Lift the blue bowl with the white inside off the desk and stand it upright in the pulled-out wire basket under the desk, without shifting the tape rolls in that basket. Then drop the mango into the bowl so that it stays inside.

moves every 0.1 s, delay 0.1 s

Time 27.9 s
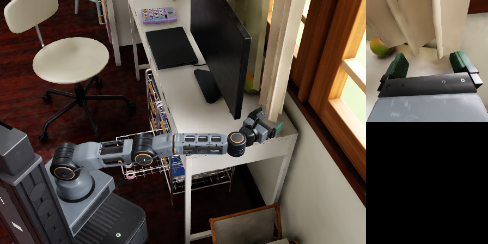C546 R587773523575499566567500425094e466785493

R500502500
R500501500
R500501500
R500501500
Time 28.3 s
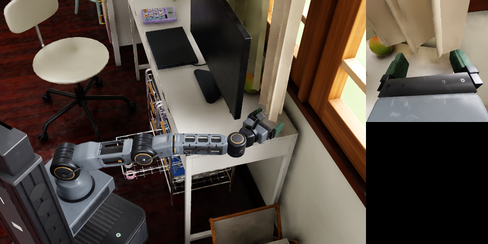C546 R587774523575498566566500425094e466785493

R500501500
R500501500
hold
R500501500
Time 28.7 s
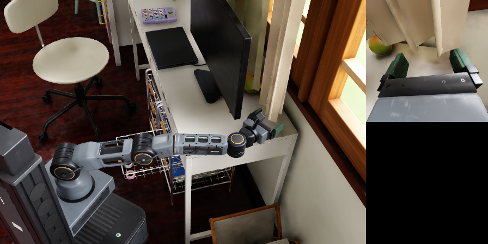C546 R587775523575498566566500425094e466785493

R500502500
hold
R500500500
hold
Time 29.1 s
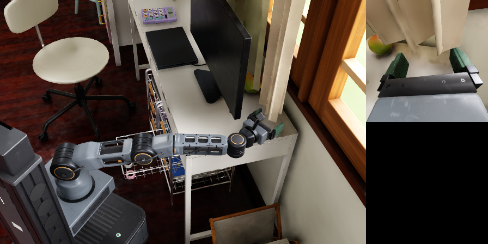C546 R587775523575499567567500425094e466784493

hold
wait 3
R500498503501499499500
R499497506502498498500
R499498510502498498500
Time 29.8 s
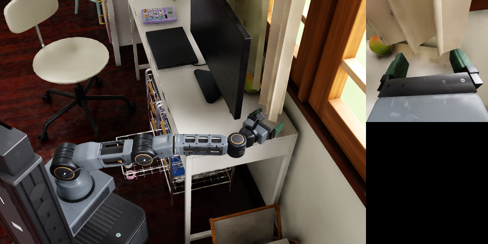C546 R587774524574497567567500426094e466786493

R498498511
R498499511501498499500
R497499511
R498501512500498500500
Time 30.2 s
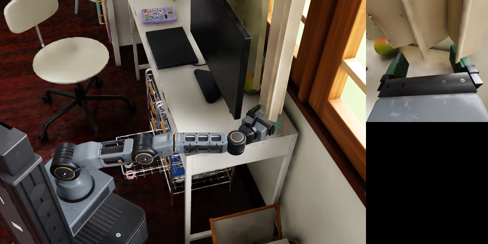C546 R587774528572495569569500428094e466786495

R497500513500498500500
R499501511500498500500
R498499511
R498501509501499500500
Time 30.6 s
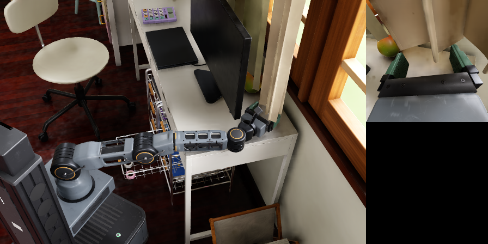C546 R586774533570495571571500430094e467787497

R498499506
R500500503500499500500
hold
hold
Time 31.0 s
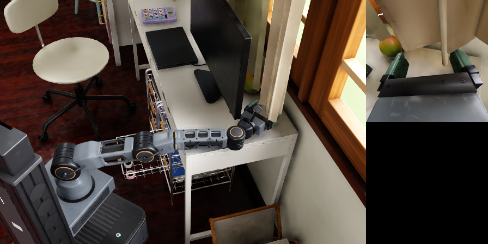C546 R585774535569495572572500431094e467787497

hold
R499500502
R498500505500499500500
R497500508
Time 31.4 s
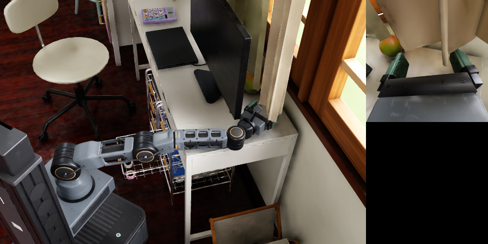C546 R585774536569495572572500431094e467787497

R498500508500498500500
R498500507
R499502505
hold
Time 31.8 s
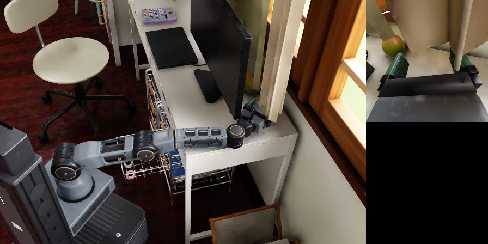C546 R584774539568495573573500432094e466787498

hold
hold
R499500502500499500500
R499500505
R498500507500499500500
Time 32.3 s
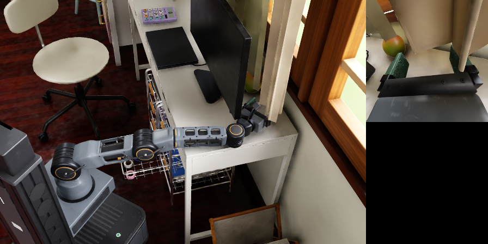C546 R584774539567495574574500433094e466785499

R498499508500498500500
R498499508
R498501507500499500500
R497499506
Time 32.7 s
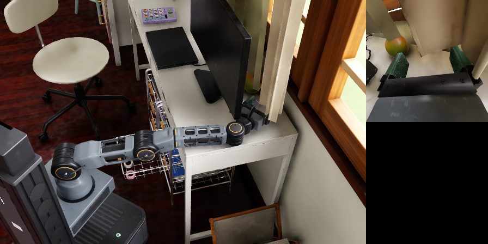C546 R583774543566495575575500434094e466786500

R499500504500499500500
R499500502
R500501501
hold
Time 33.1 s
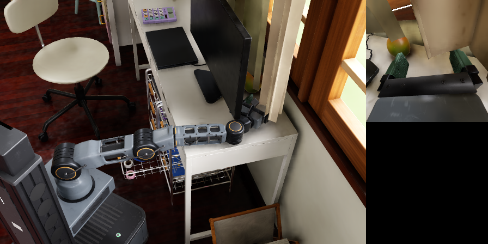C546 R582774544565495576576500435094e466786501

hold
R499500502
R499501505500499500500
R498501507
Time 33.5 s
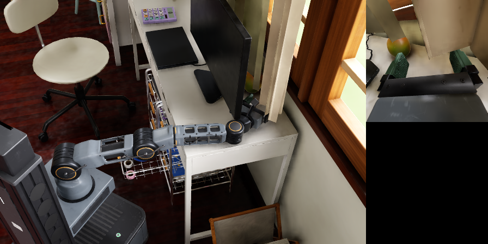C546 R582774545565495576576500435094e466786501

R498502508500498500500
R497500509
R498501509501498500500
R497500510
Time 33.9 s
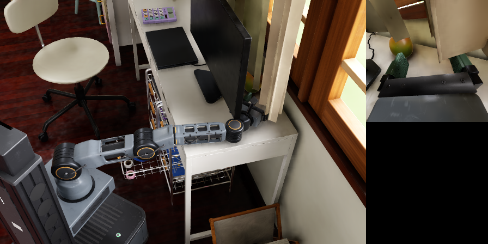C546 R581774548563495578578500437094e466787502

R497501508500499500500
R497501509500498500500
R498501508
R498501506
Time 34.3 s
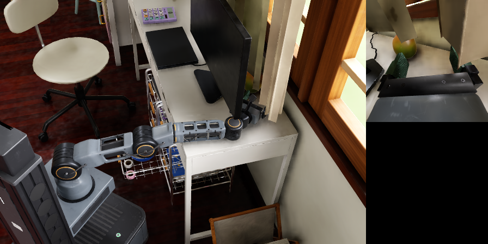C546 R580774552561496579579500439094e466787504

R498500506501499499500
hold
hold
R500501501501500500500
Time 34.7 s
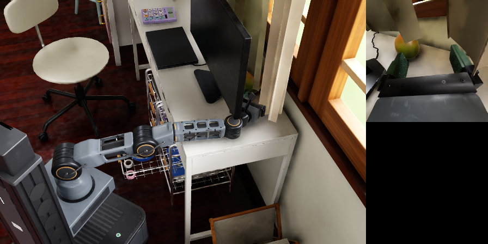C546 R579774553560495580580499440094e466786504

hold
hold
R499499504501499500500
R498498507502498499500
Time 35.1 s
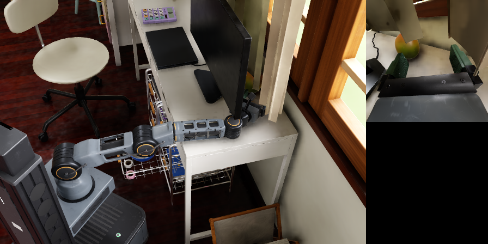C546 R579774554560496580580499440094e466786504

R496498510502497499500
R494499511501497500500
R494499512500497500500
R494499513500497500500
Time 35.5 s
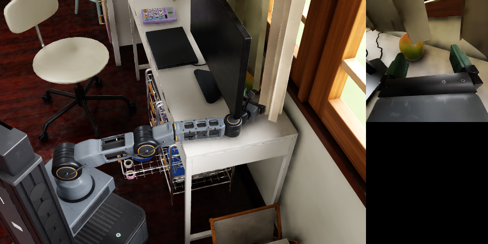C546 R577774558556494583583500444094e466786506

R494500513500497500500
R493499513501497500500
R494500513500498500500
R495500513500498500500
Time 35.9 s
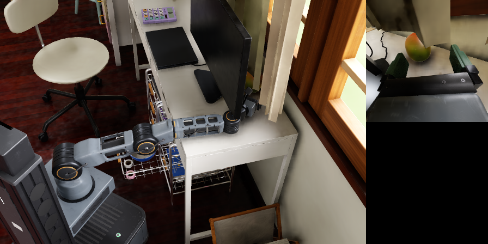C546 R575774564553494585585500447094e465785508

R496500513500498500500
R496501513
R496499514
R496499514
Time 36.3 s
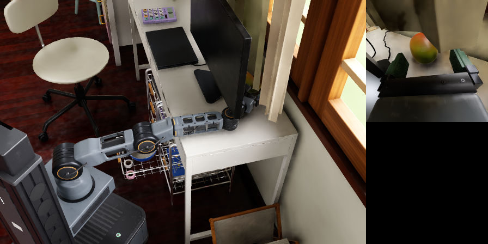C546 R573774569551494586586500449094e465786510

R498501513
R498500512
R499501509
R499499506
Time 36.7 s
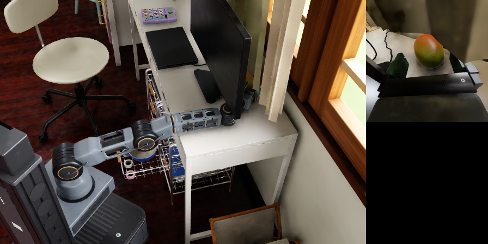C546 R572774574551494586586500449094e464787512

R500500503
hold
hold
hold
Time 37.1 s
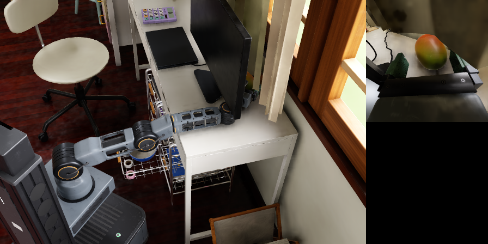C546 R572774576551494586586500449094e465789513

hold
R501500502500502500500
R502500503500503500500
R503500505500504500500
R505500505500506500500
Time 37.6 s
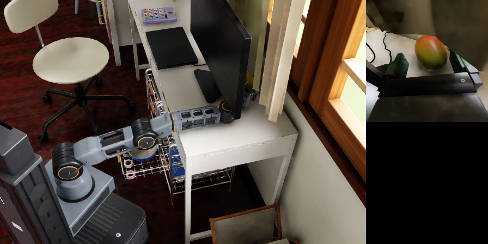C546 R572774577553494584584500446094e464786514

R505500506500506500500
R506500506500506500500
R506501506500506500500
R504500507500506500500
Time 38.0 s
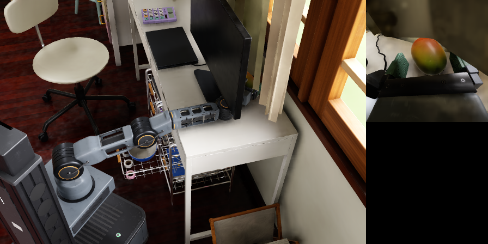C546 R575774579562494579579500438094e463787517

R504500507500506500500
R503499507500506500500
R501500507500505500500
R499499507
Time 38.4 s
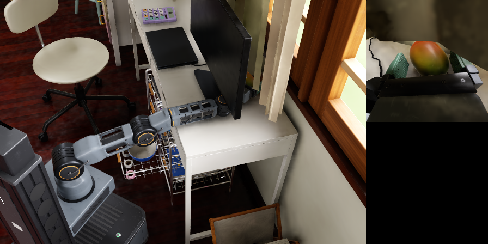C546 R576774582567494574574500433094e463787519

R500500505
R500501504500501500500
R499500503
hold
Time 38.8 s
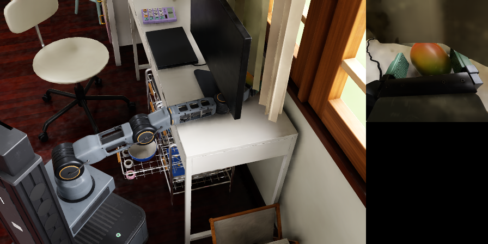C546 R576774584569494572572500431094e462786520

hold
R500501501500499500497
hold
hold
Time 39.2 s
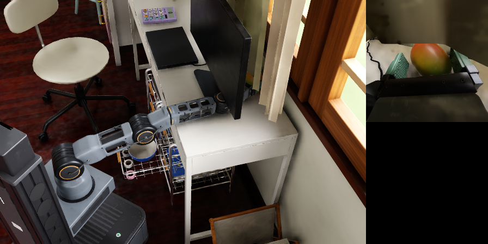C546 R576774584569494572573500431094e462787520

hold
R500500500500500500497
hold
R499500500500500500497
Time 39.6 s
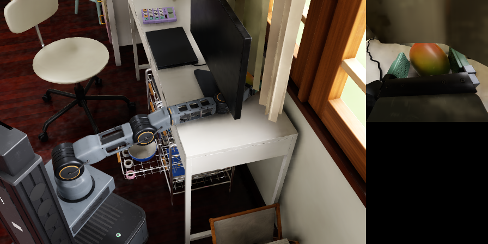C546 R576774584569494572572500431088e462787520

hold
R500500501500500500497
hold
R500501500500500500497
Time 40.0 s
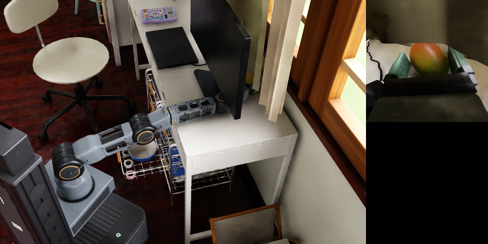C546 R576773584569494572572499431084e462786520

R500501500501500500497
R500500500500500500497
R500500501500500500497
hold
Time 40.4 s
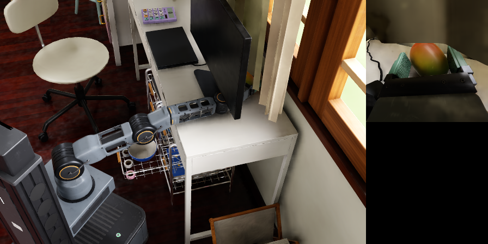C546 R576773584569494572572500431082e462786520

R500500500500500500497
hold
hold
R500500499500499500497
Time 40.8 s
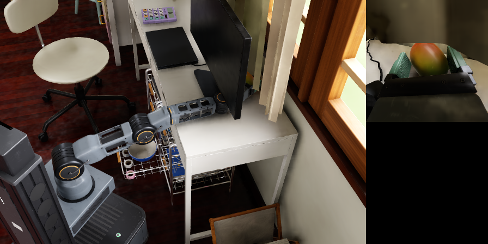C546 R576773584569494572572500431081e462786520

R500500497
R501500494500499500500
R501500491500498500497
R500500489500496500497
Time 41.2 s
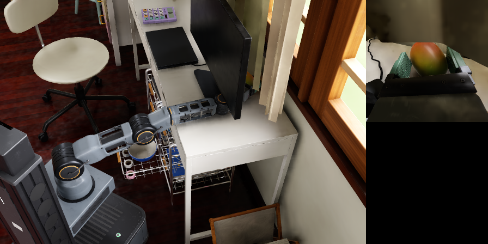C546 R576774582567494574574500433078e462786519

R499500487500495500497
R499500486500494500497
R499500490500496500497
R500501496500499500497
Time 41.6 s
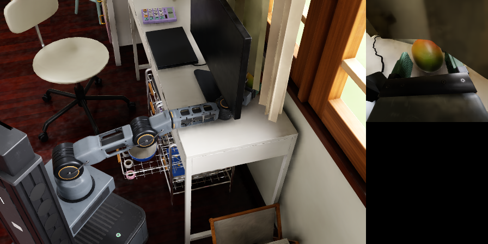C546 R576774577562494578578500438072e463786515

R500500500500500500497
R500500501500500500497
R500500500500500500497
R500500500500500500497
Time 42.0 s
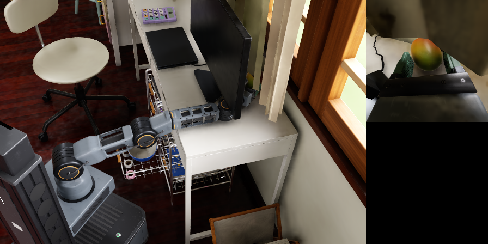C546 R575774577562494578578500438066e463786515

R500500500500500500497
R500500500500500500497
R500500500500500500497
R500500500500500500497
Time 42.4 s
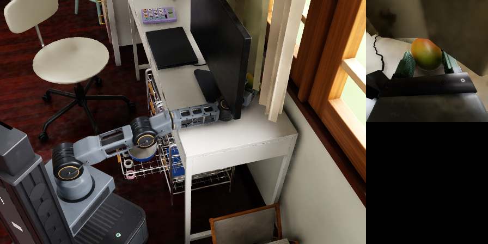C546 R575774577562494578578500438060e463786515

R500500500500500500497
R500500500500500500535
hold
hold
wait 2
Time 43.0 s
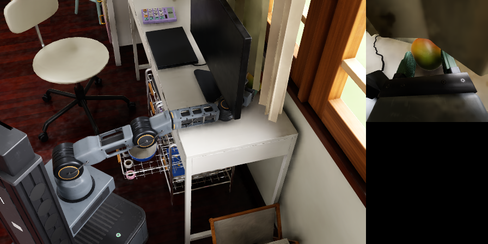C546 R575774577562494578579500438057e463785515

hold
hold
hold
hold
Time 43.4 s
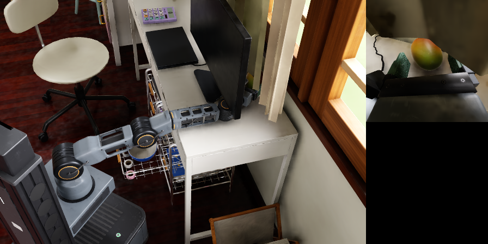C546 R575774577562494578579500438091e463785515

hold
hold
R500500502
R500499503500501500500
R500499506500502500500
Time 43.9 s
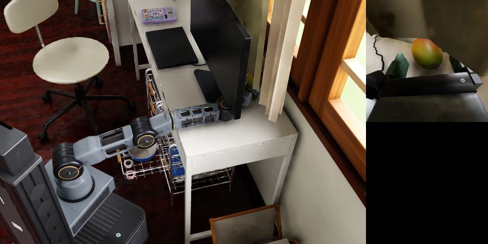C546 R576774577562494578578500438094e463786515

R500499508500502500500
R500501508500503500500
R501500506500503500500
R501499505500503500500
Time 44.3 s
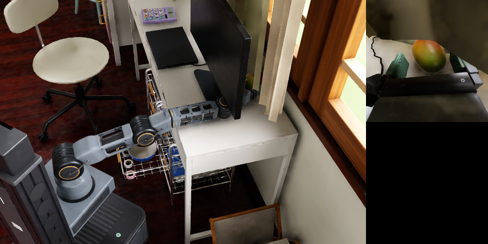C546 R575773580565494576576500435094e463785518

hold
R500499501
hold
hold
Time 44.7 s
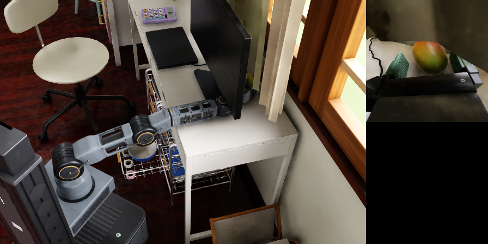C546 R576774581566494575575500433094e462786518

hold
hold
R501500500500502500500
R502500501500503500500
R503499502500504500500
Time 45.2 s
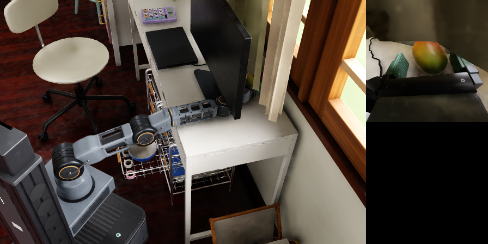C546 R576774581567494574574500433094e462785518

R504501502500505500500
R503500503500505500500
R502500504500505500500
R500500505
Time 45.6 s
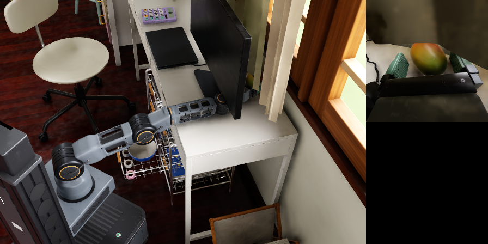C546 R577774582572494569569500428094e462786520

R498499506
R497500506500499500500
R496500506500497500500
R495500506500496500500
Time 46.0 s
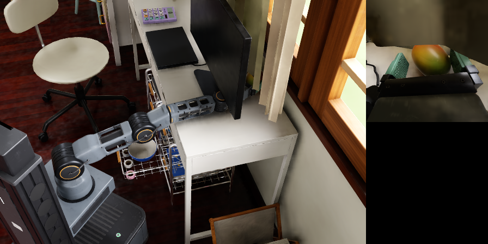C546 R577773584573494568568500427094e461785521

R495501505500496500500
R496500504500497500500
R497500503500497500500
hold
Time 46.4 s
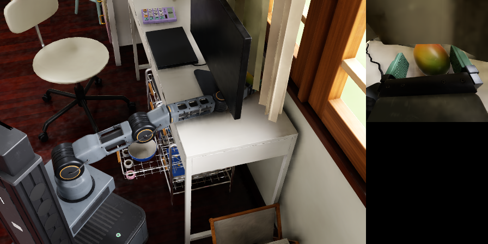C546 R575773586570494572572500430094e461786521

hold
hold
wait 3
R499500500500499500500
R498500499500498500500
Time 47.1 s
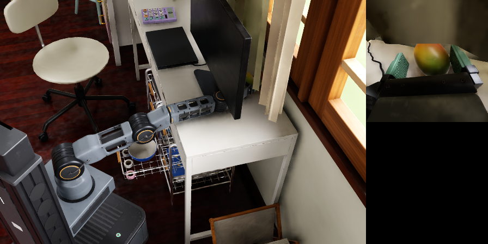C546 R575774586569494572573500431094e461786521

R498500499500497500500
R498500498500497500500
R497501498500496500500
R496499498501496500500
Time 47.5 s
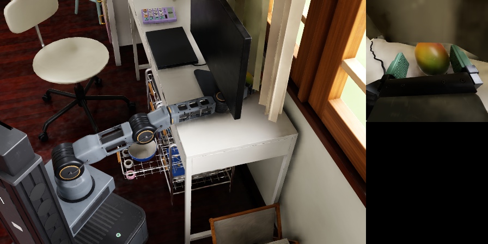C546 R574774586566494575575500434094e462785520

R497500498500496500500
R497500499500496500500
R497500499500496500500
R496500498500496500500
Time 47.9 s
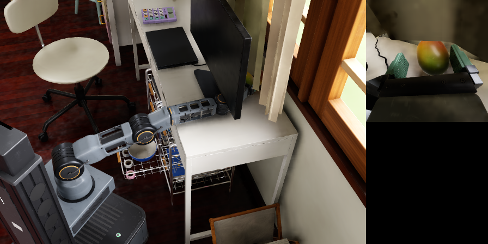C546 R573773585562494579579500438094e462786519

R496500498500496500500
R496500498500496500500
R496501498500496500500
R496500499500496500500
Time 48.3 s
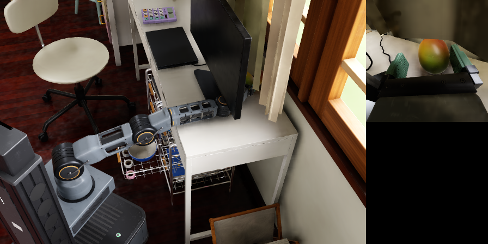C546 R571774584556494582583500444094e462785518

R497500499500497500500
R497500499500497500500
hold
R499500500500499500500
